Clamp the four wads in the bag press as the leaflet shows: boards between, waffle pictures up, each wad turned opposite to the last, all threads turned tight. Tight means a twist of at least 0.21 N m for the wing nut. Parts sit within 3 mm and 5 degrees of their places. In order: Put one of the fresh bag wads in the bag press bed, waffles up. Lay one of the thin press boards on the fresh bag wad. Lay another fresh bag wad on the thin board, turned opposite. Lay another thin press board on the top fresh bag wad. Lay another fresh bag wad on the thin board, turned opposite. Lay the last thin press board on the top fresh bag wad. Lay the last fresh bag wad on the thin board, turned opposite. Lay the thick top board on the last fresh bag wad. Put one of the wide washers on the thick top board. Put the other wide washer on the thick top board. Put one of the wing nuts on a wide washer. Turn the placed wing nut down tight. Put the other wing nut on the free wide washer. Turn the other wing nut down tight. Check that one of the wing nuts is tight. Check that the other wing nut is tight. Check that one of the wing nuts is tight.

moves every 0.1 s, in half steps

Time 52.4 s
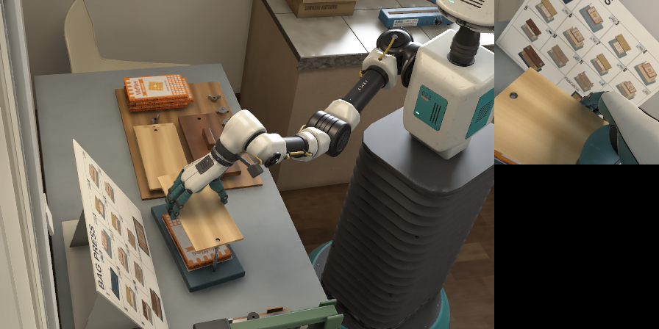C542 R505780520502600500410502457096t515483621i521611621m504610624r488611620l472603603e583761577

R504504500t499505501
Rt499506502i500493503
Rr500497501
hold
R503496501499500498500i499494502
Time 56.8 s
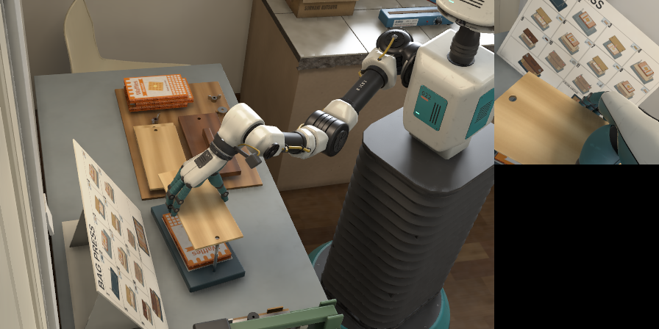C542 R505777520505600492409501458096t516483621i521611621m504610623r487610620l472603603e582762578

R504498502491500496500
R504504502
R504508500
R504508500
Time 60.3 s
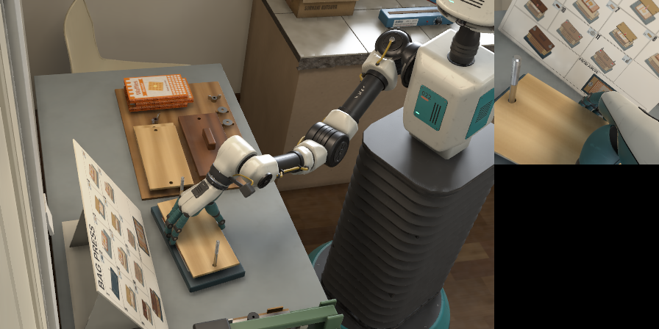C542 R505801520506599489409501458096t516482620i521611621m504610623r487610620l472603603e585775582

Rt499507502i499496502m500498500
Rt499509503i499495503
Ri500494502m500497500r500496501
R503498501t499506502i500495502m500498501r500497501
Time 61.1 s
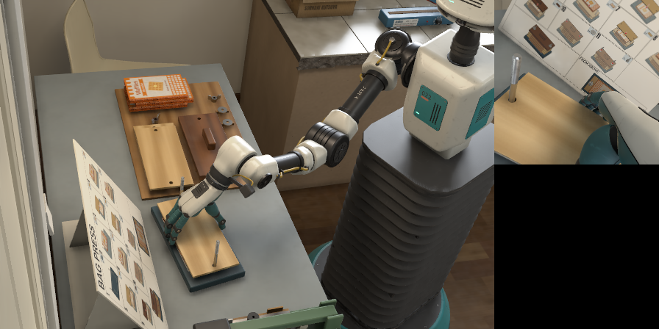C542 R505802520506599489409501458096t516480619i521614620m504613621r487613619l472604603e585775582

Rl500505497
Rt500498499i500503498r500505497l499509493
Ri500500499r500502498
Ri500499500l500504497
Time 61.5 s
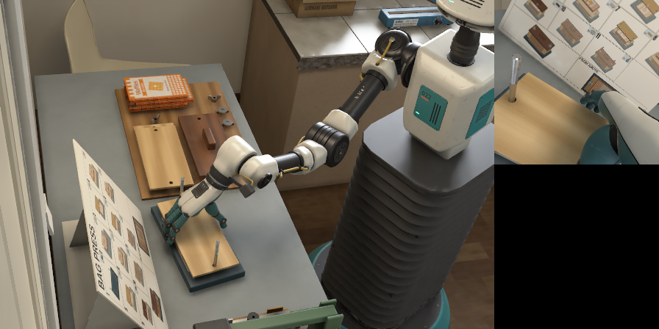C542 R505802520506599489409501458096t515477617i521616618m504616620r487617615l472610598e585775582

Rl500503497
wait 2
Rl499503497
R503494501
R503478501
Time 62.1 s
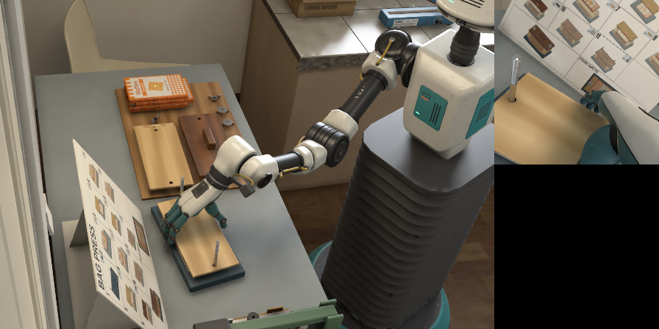C542 R505801520506599489409501458096t516477617i521616618m504616620r487617615l473611597e585775582

R503458501
R504434500
R504420500
R502408499
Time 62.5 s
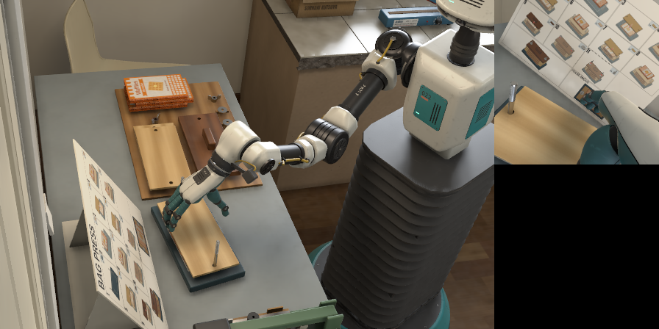C542 R505789520506599489409501458096t516477617i521616618m504616620r487617615l473611597e584771581

R502406499
R503412501
R503426501
R503442501
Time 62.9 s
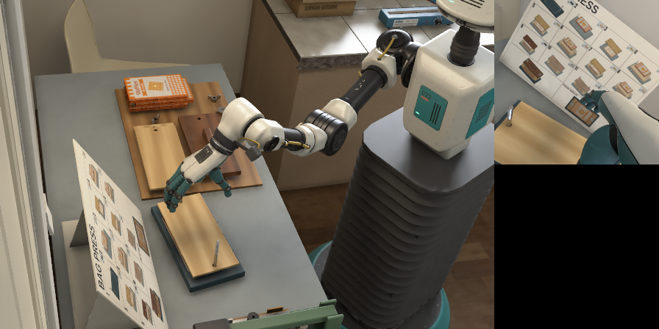C542 R505773520506599489409501458096t516477617i521616618m504616620r487617615l473611597e581762578

R503454501
R503470501
hold
hold
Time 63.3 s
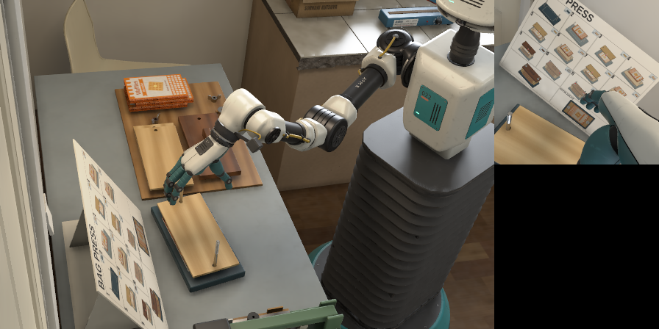C542 R505768520506599489409501458096t516477617i521616618m504616620r487617615l473611597e580758578

hold
B500497500
B500489500
B500477500
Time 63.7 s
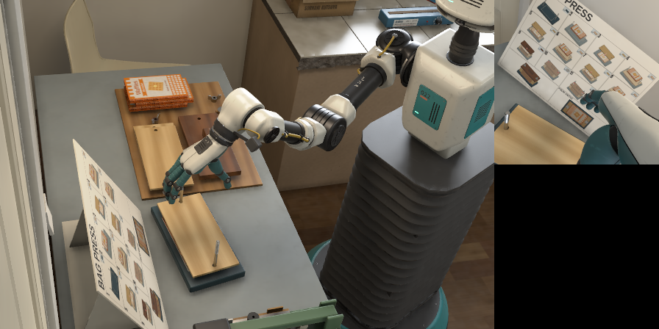C542 R504768521506599489409501458096t516477617i521616618m504616620r487617615l473611597e579758579

B500465500
B500455500
B500449500
B500446500
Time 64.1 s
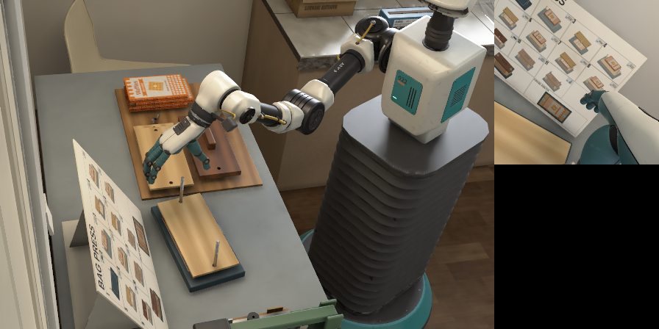C542 R489769538506599489409501458096t516477617i521616618m504616620r487617615l473611597e567758593

B499447500
B499450500
B500455500
B500464500
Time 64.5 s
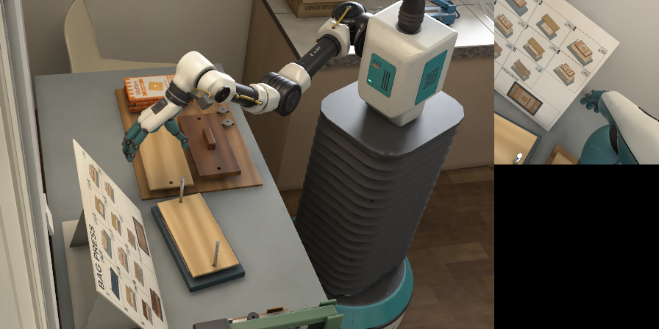C542 R476768554506599489409501458096t516477617i521616618m504616620r487617615l473611597e553758609

B500474500
R507496496 B500486500
hold
hold
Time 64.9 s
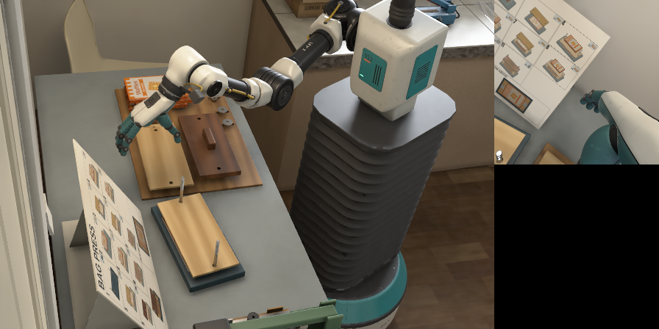C542 R473768557506599489409501458096t516477617i521616618m504616620r487617615l473611597e548758615

hold
hold
hold
hold
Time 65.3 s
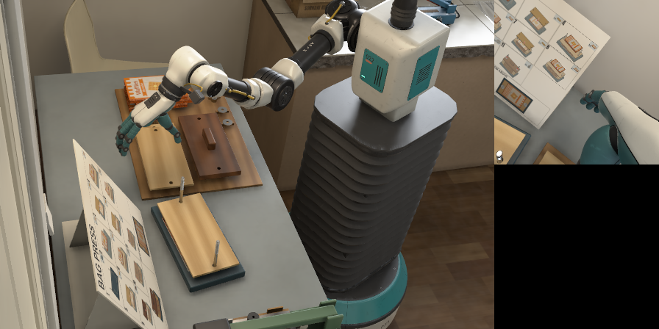C542 R473769557506599489409501458096t516477617i521616618m504616620r487617615l473611597e548758615

hold
hold
R504498518501492502500
R502502541499484503500
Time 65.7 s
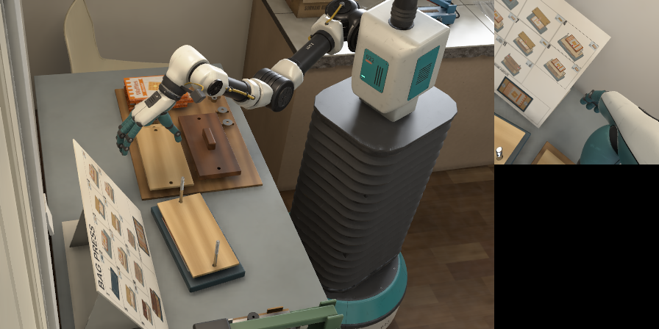C542 R473769559506599489411501455096t516477617i521616618m504616620r487617615l473611597e548759615

R501506563499476503500
R502506576499470503500
R503508585501464502500
R503508592502462503500
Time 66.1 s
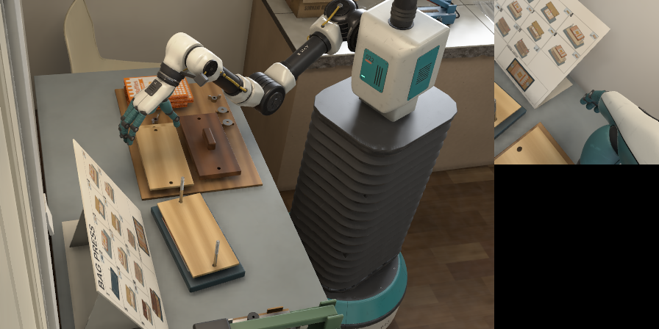C542 R473771575506599491423499437096t516477617i521616618m504616620r487617615l473611597e544770625

R502508595500460504500
R503508597499460503500
R503510597501460502500
R502510595501460502500
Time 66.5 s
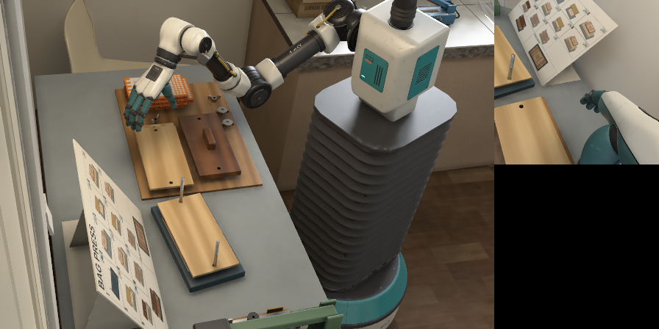C542 R472774594505600493443497418096t516477617i521616618m504616620r487617615l473611597e536778642

R502508595499460503500
R502508598499460503500
R502508598499460503500
R502510598501462502500
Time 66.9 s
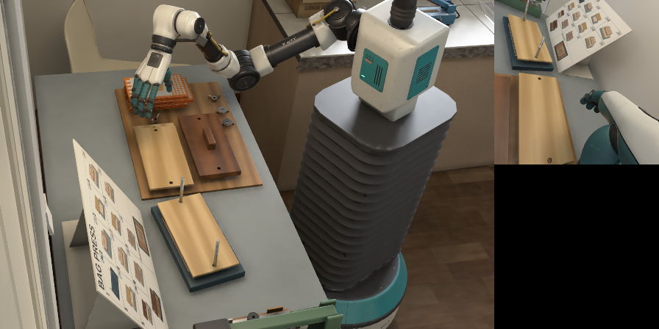C542 R472776613504600494468496405096t516477617i521616618m504616620r487617615l473611597e530780666

R502510598501462502500
R501508596499460503500
R502508598499460503500
R502508598499460503500
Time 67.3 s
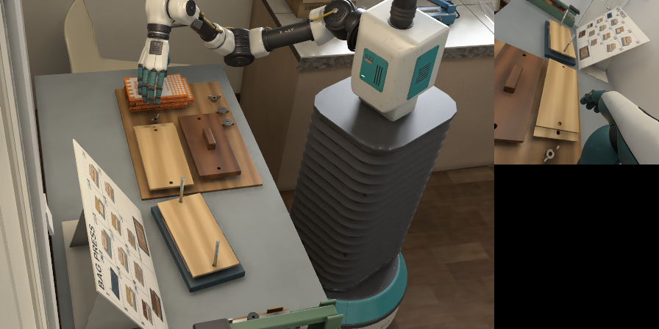C542 R472779633503600496495496400096t516477617i521616618m504616620r487617615l473611597e527775689

R502510598499462503500
R502510595499462503500
R502510583501466502500
R503512569501472502500
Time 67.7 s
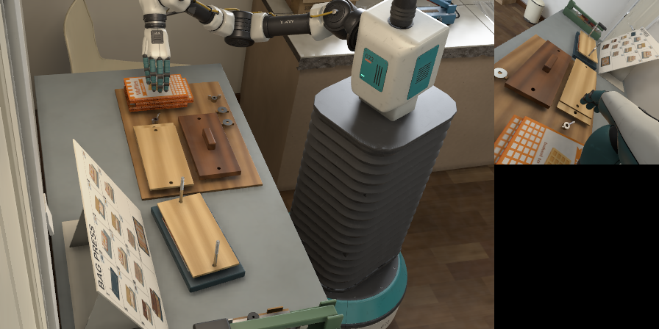C542 R471781651502600496520496402096t516477617i521616618m504616620r487617615l473611597e528768704

R502520553501480502500
R504524537501486502500
R503516520501492502500
hold
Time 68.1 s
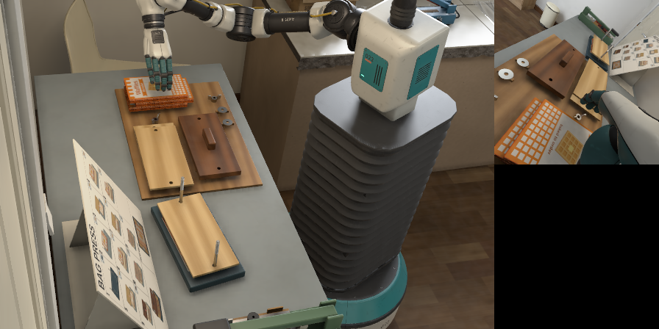C542 R471786658501600497529496404096t516477617i521616618m504616620r487617615l473611597e529766709

hold
R504496500500500500500
hold
R503496501
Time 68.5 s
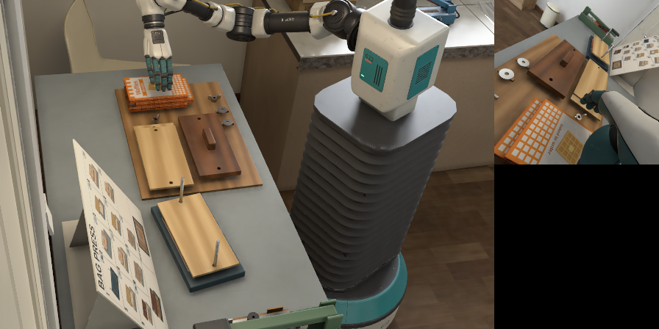C542 R471786658501600497529496404096t516477617i521616618m504616620r487617615l473611597e529766709

R494498499
R479502497498500501500
R475512494
R485526495
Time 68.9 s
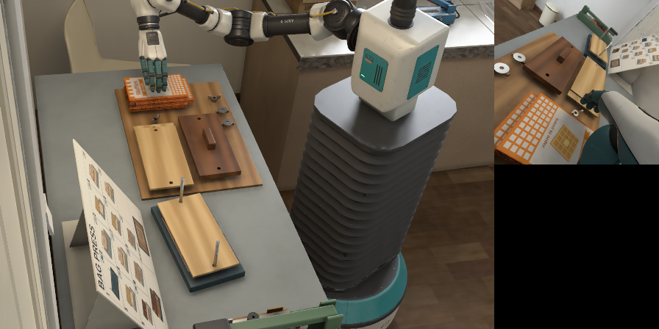C542 R467788657501600496529495404096t516477617i521616618m504616620r487617615l473611597e527767704

R496532498
R503530501
R504522500
R503518498
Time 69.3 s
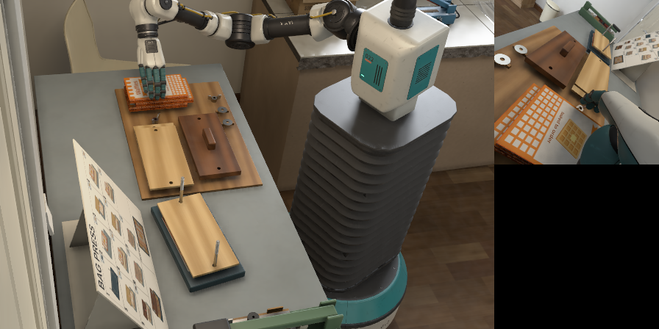C542 R467794657501600496529496404096t516477617i521616618m504616620r487617615l473611597e528770704

R503514498
R503510498
R504504500
hold
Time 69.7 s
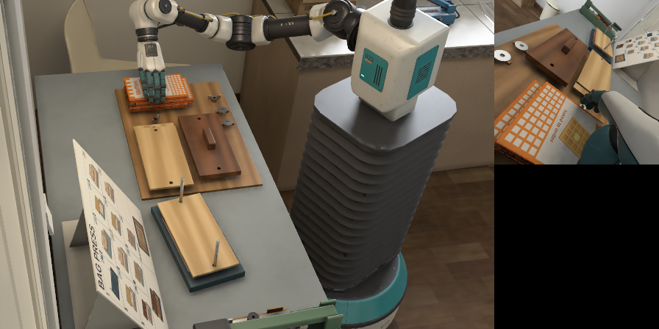C542 R467797656501600496529496404096t516477617i521616618m504616620r487617615l473611597e529771704

hold
R503496501
hold
Rt500506503i500496503m500495503r500495503l499492505
Rl499490507
Ri500495503m500495503r500495503
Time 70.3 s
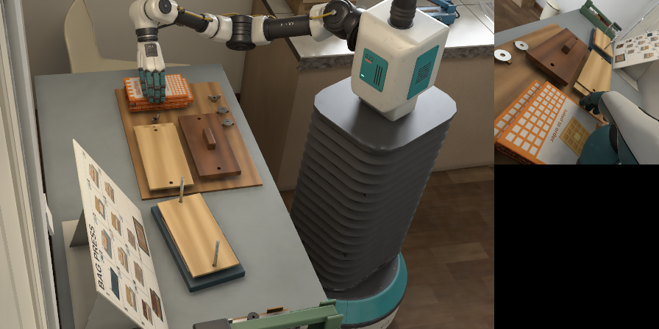C542 R467797656501600496529496404096t515482620i521613620m504612622r487613618l472601604e529771704

Ri500494504m500495503r500496503l500495502
Rt500503502i500494503m500495503r500496503l500496502
Rt500503502i500498501m500495502r500495502l500499501
Rt500499500m500494501r500494501l500504498
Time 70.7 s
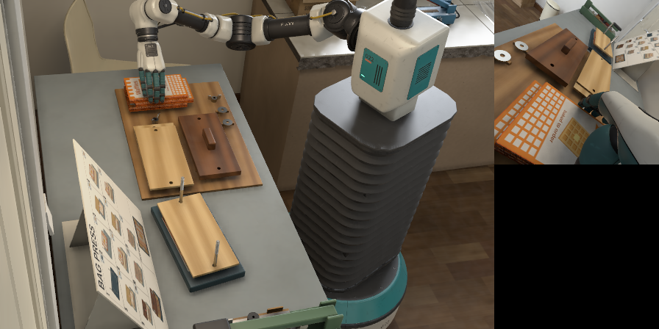C542 R467797656501600496529496404096t515483621i521609623m504607625r487607621l472599605e529771704

Rt500507502i500495502m500498500r500494501l500503498
Rt500515504i500492503m500498500r500497501
Rt500522504i500489503m500497500r500497501
Rt499519503m500495500
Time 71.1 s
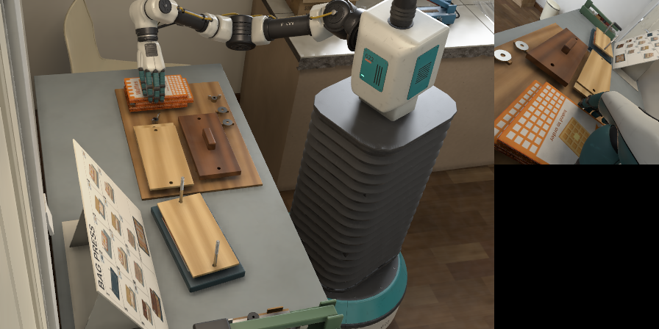C542 R467797657501600496529496404096t516489623i521608623m504607625r487606621l473598606e529771704

Rt499515503i500488503m500494501r500496501
Rm500493501r500494501
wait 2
R503492501
R503486501t499521504i500485503m500488500r501496501l500498501
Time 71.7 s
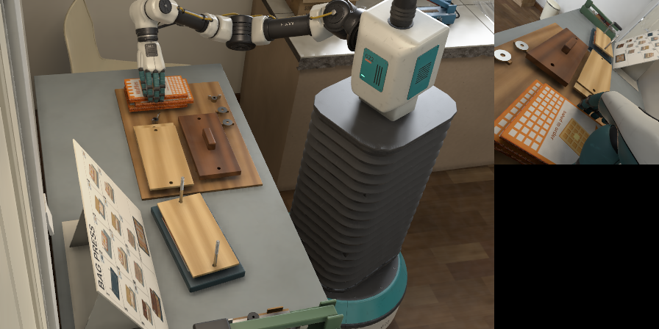C542 R467797657501600496529496404096t516491623i521603624m504603625r487602622l473598606e529771704

R502480499l500496502
R503476498
R504470500
R504460500
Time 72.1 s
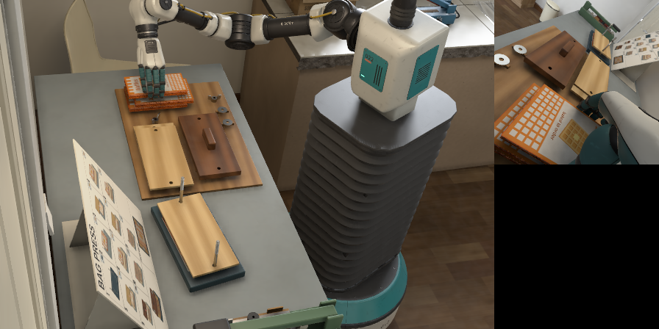C542 R467793656501600496529496404092t515493624i521600625m504599625r488600622l473594607e528770703

R503450498500502500500
R504444491500506500500
R504444469500516500500
R504450446500526500500
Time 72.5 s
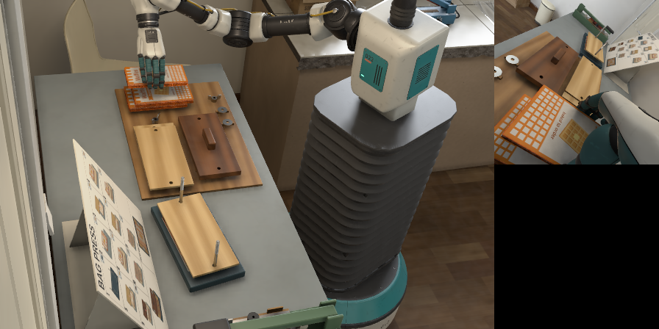C542 R467783654501600496524496403089t515494625i521599626m504599625r488600622l473594607e526767702

R504464427500534500500
R503476418501538502500t501516502r499498500
R505482412503540501500
R505482412502540499500
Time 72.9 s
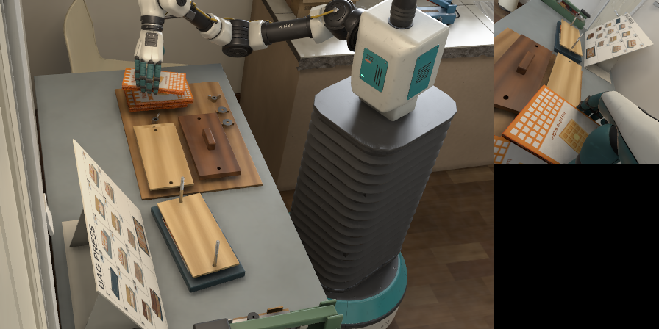C542 R467778638500600497499497400088t515495625i521599626m504598625r487599622l472594607e526772693

R506482414500540500500
R505484417500540500500
R504484415501540502500
R505484412503542501500
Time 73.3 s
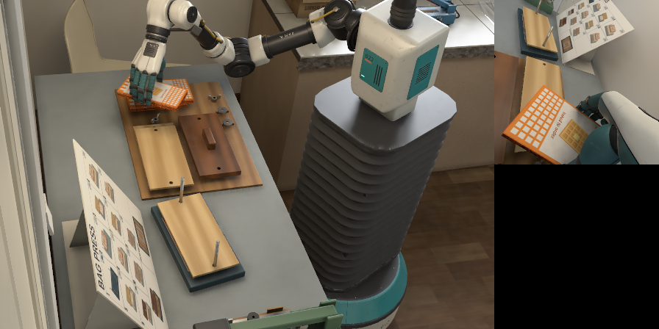C542 R468776621500600497471497404088t515495625i521598626m504598625r487599622l472594607e527777675

R506484414503540501500
R506484414502540499500
R504484415502540499500
R504484415501540502500
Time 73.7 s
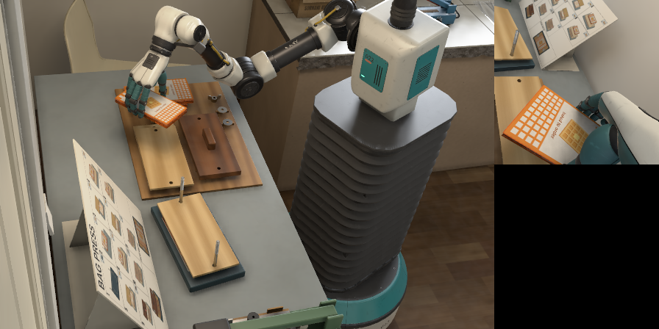C542 R468773604501600498445499417088t515495625i521598626m504598625r487599622l472594607e532778651

R504484415503540501500t500514502i499491501m500493501r500498500
R504484415503540501500
R506484414503540501500
R505486417503540501500
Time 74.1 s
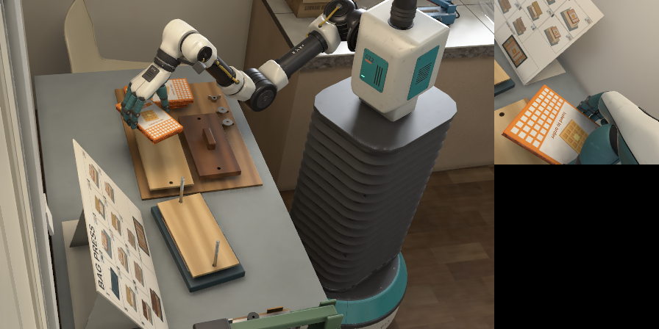C542 R469770587501600499423500436088t516495625i520598625m504598626r487598622l472594607e540773631

R504486427503534501500
R503486437501528502500
R503490451501524502500t499515502r500497500
R503492463501518502500
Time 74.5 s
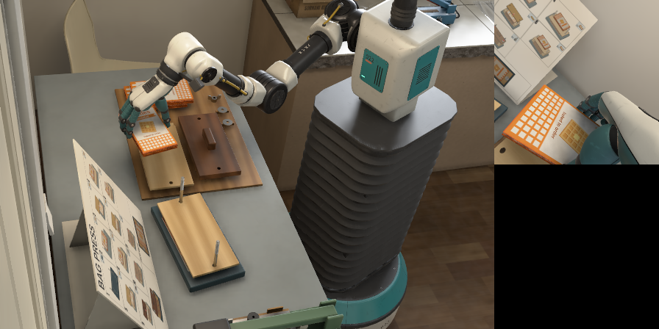C542 R469768574501600500412500453088t516495625i520598625m504598626r487598622l472594607e545765620

R502494477501510502500
R504494491
hold
hold
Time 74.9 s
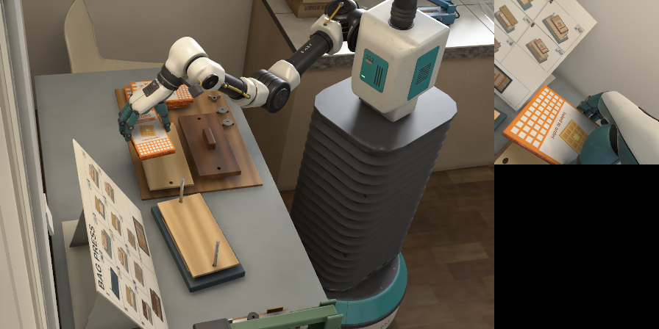C542 R469768571500600500410500457088t516495625i520598625m504597626r487597622l472594607e546763618

hold
B500503500
B501512500
B502525500
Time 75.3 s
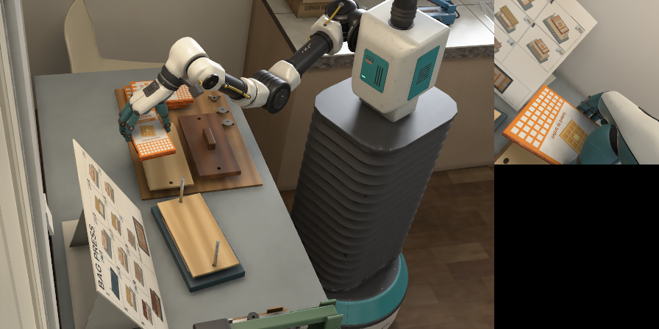C542 R470768570500600500410500457088t516495625i520598625m504597626r487597622l472594607e548763617

B504537500
B505547500
B505555499
B506560499
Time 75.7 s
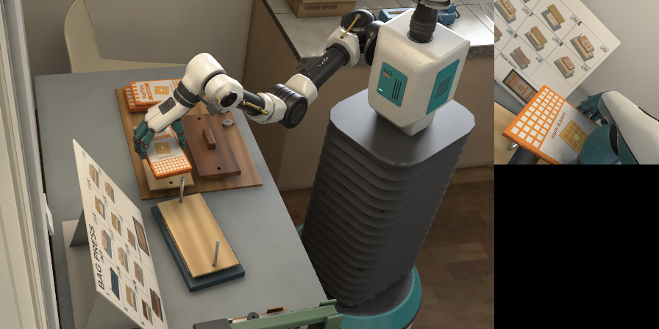C542 R482768553500600500410500457088t515495625i520598625m504597626r487597622l472594607e559763600

B506562500
Rt498515502m501493500r500496501 B506561500
B505557500
B505552500
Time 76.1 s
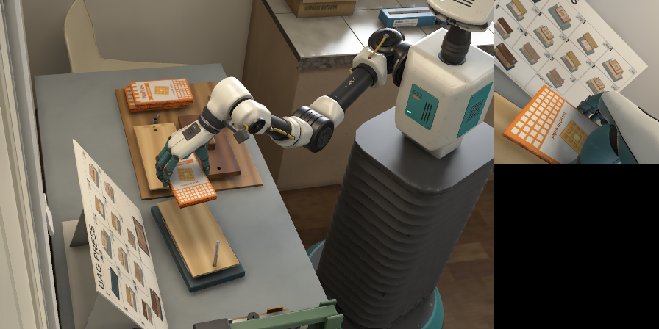C542 R497768531500600500410500457088t515495625i520598625m504597626r487597622l472594607e574763579

Rr500498500 B504541500
B503530500
B501517500
hold
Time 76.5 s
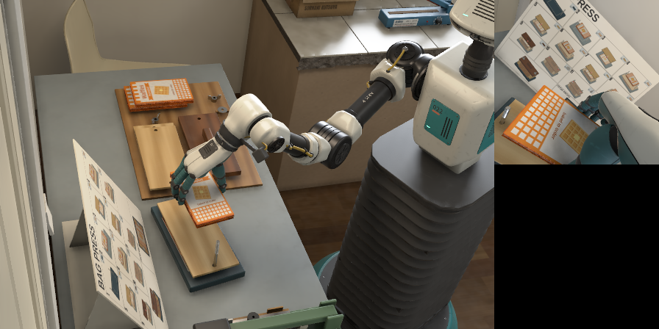C542 R506768519500600501410500457087t515495625i520598625m504597626r487598622l472594607e582763568

hold
Rt500515502r500496501
hold
hold
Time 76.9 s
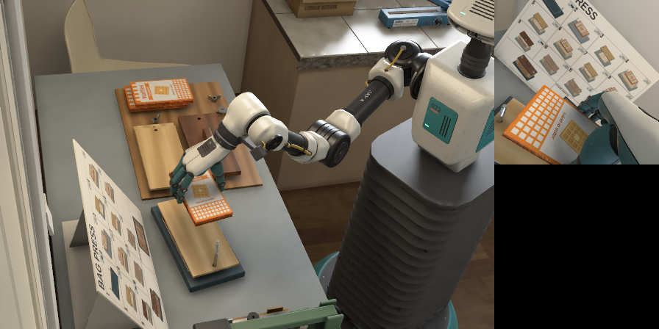C542 R505768521500600500410500457087t515495625i520597625m504597626r487597623l472594607e582763568

Ri500493501r500498500
hold
hold
R503510501
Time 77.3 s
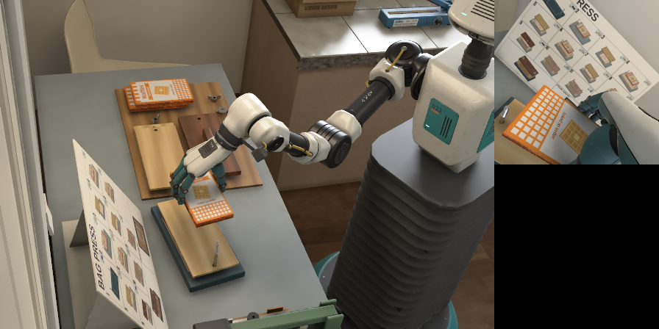C542 R505768520500600500410500457088t515495625i521598625m504597626r487597622l472594607e582763568

R505522497
R505518497
hold
hold
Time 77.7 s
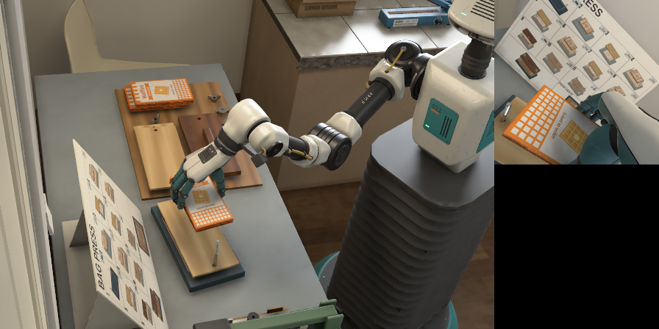C542 R505772520500600500410500457088t515495625i521598625m504597626r487598622l472594607e583765568

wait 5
R503494498
hold
hold
R503496501
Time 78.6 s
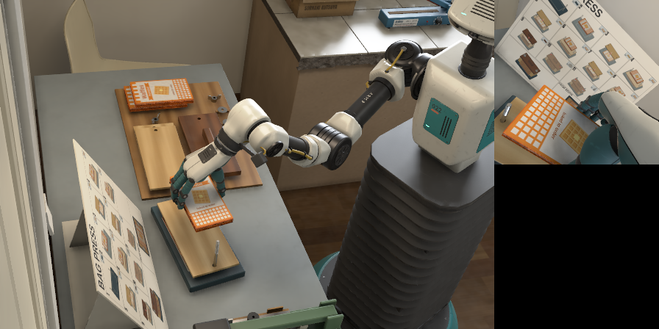C542 R505772520500600500410500457088t515495625i521598625m504597626r487598622l472594607e583765568

hold
R503504501
R501520497499498503500
R499542498499498506500
R502558499
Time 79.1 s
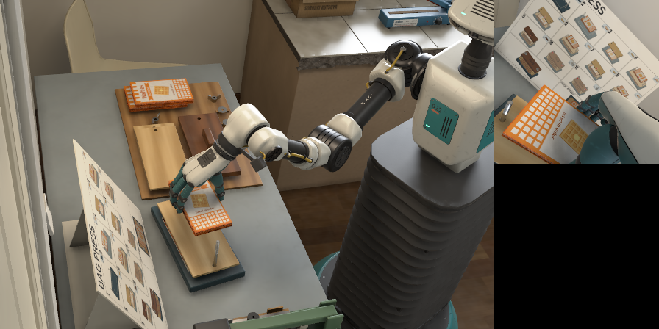C542 R505776520498600500410498457088t515495625i521598625m504597626r487598622l472594607e584768569

R503562501
R503560498
R502552499
R504544500
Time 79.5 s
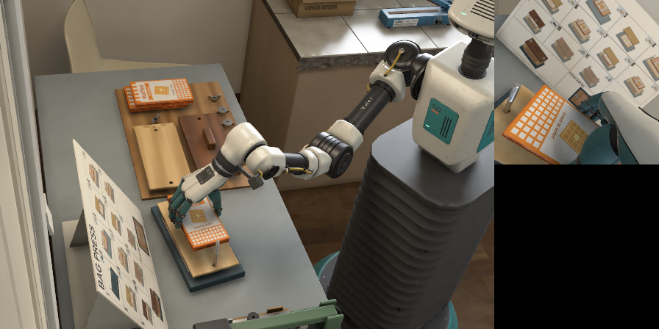C542 R504789519498600500410498457088t515495625i521598625m504597626r487598622l472594607e587775571

R503532501
R503524501
R503518501
R504514500
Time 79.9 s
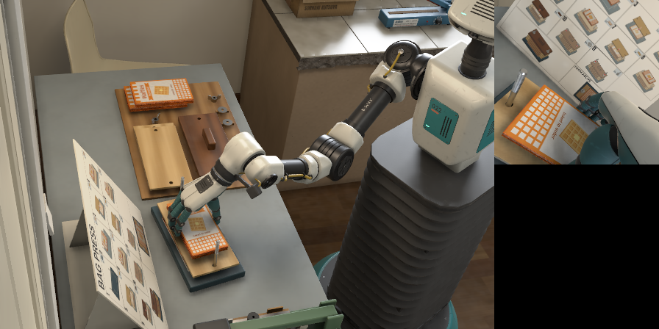C542 R504795519498600499410498457088t515495625i521598625m504597626r487598622l472594607e588778572

R503510501
R503506501
R503502501
hold
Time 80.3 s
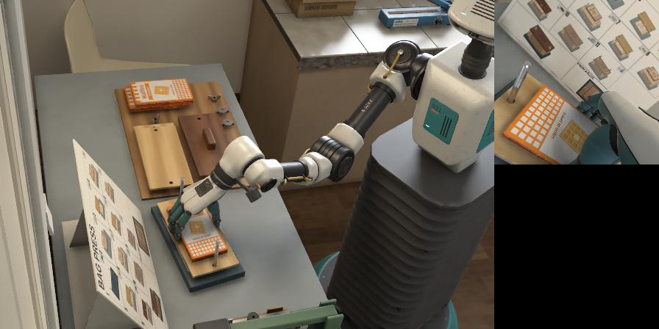C542 R504798520498600499410498457088t515495625i521598625m504597626r487598622l472594607e588779573

hold
Rt500508502i500497501m500497501r500498500
Rt501500500i500500501m500499500r500500501
Rt500498500i500502500m500502500r500502500l500502499
R503498501t500497499i500503500m500504500r500504500l500504498
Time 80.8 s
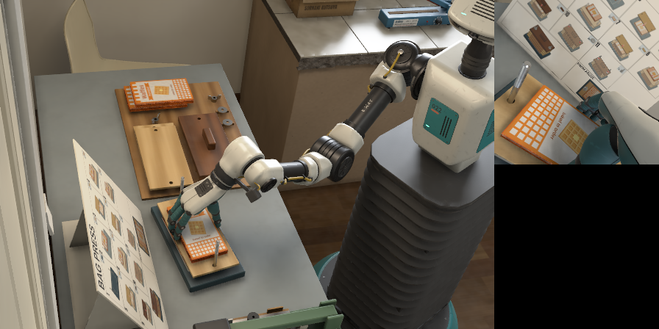C542 R504797519498600500410498457093t516491624i521600626m504599626r487599623l473594607e588779573

Rt499494498i500510497m500512498r500511497l500511494
Rt501483491i500514493m500519492r500512496l499519488
Rt496486492i500511494m500514493r500511495l499517489
Rt499492495i500507495m500506496r500508496
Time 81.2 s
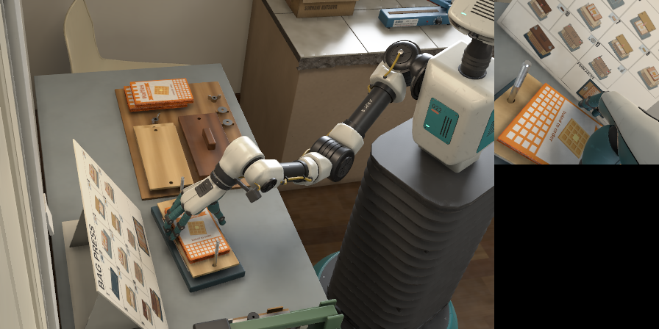C542 R504798520498600499410498457096t515477617i521611622m504616620r487612619l473609599e588779573

Rt502500500i500505496
Ri501504496
Ri501503497
Rt499501500
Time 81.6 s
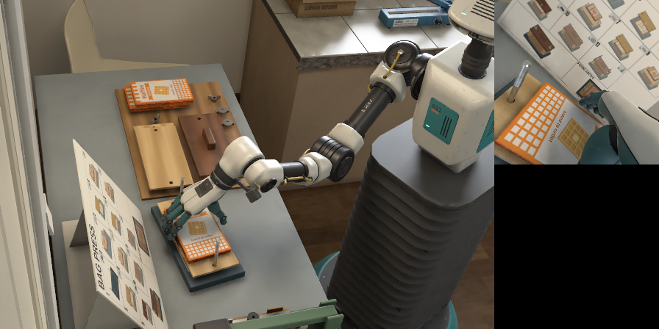C542 R504798520498600499410498457096t517477618i521614619m504617619r487616616l473612597e588779573

hold
hold
R504498500501500497500
R507500500501500494500
